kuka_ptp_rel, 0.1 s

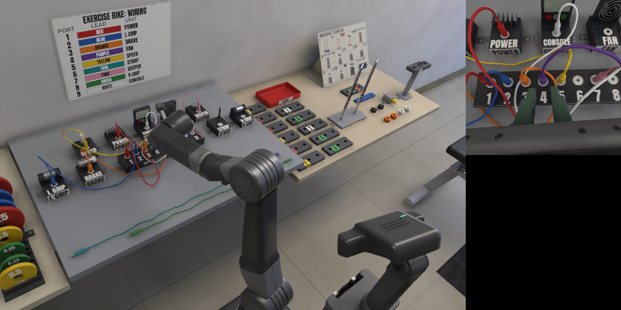R joints -10 24 76 -10 43 12, 677 19 88, 61 -1 -79, 4 -100 5, 21. Torso joints 220. Base. Camera -215 483 974, 54 -50 -68, -60 -79 12

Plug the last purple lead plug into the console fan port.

PTP_REL {A1 -0.29, A2 -1.24, A3 -2.14, A4 0.43, A5 6.61, A6 -4.80}
